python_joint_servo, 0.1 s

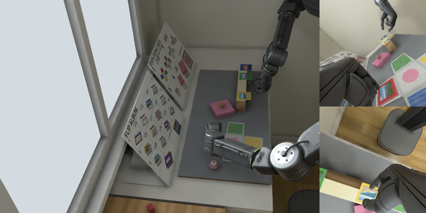R joints 93 52 -125 128 49 -66 -73, 435 -225 877, 79 -24 -56, -53 20 -83, 13, tips 13 21 104, 13 57 106, 5 37 63, -8 34 55, -18 33 50. L joints 53 32 -74 68 128 -44 -84, 551 55 827, 7 -40 -91, -14 90 -41, 0, tips 17 -37 67, 15 -38 104, 5 -37 63, -9 -34 55, -19 -32 50. Torso joints 743. Base. Camera 391 1156 1901, 26 -73 -63, -96 -25 -10
right.servo_j([1.621, 0.912, -2.184, 2.239, 0.850, -1.154, -1.266])
right.gripper.move(0.013)
right.move_thumb(0.013, 0.021, 0.104)
right.move_index(0.013, 0.057, 0.106)
right.move_middle(0.005, 0.037, 0.063)
right.move_ring(-0.008, 0.034, 0.055)
right.move_little(-0.018, 0.033, 0.050)
left.servo_j([0.922, 0.565, -1.288, 1.181, 2.232, -0.773, -1.464])
left.gripper.move(0.000)
left.move_thumb(0.017, -0.037, 0.067)
left.move_index(0.015, -0.038, 0.104)
left.move_middle(0.005, -0.037, 0.063)
left.move_ring(-0.009, -0.034, 0.055)
left.move_little(-0.019, -0.032, 0.050)
torso.move(0.743)
base.move(0.000, 0.000, 0.000)

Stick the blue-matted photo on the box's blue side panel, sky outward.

right.servo_j([1.611, 1.193, -2.198, 2.240, 0.809, -1.101, -1.462])
right.move_thumb(0.013, 0.021, 0.105)
left.servo_j([0.885, 0.665, -1.264, 1.245, 2.263, -0.854, -1.536])
left.move_thumb(0.018, -0.038, 0.068)
left.move_index(0.015, -0.039, 0.104)
left.move_ring(-0.009, -0.033, 0.056)
left.move_little(-0.018, -0.032, 0.051)
torso.move(0.744)
